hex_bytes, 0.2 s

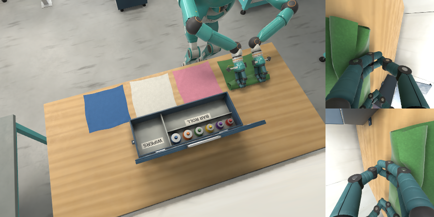R 480 1139 636, 24 48 -84, -15 88 45, 0, tips 0 -3 145, 12 3 146, -12 4 145. L 608 1139 674, 25 46 -85, 13 -89 -44, 0, tips 0 3 145, 12 -3 146, -12 -3 146. Base. Camera 1180, -2 92 39, 100 2 0

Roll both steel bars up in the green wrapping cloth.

80482C7B97827FD800FFF8008008008008008008008008007FF7D17BC8817FC7FCFF3800800800800800800800800800800800800
